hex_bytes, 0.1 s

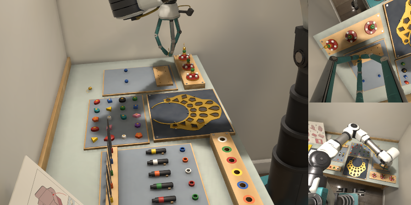R 40 556 1277, 0 100 0, -73 0 -69, 7, tips 0 -8 198, 9 5 199, -9 5 199. Base. Camera 658, -2 53 85, 100 4 0

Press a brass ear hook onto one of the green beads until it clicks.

8567507EA7FC7FD855FFF800800800800800800800800800800800800
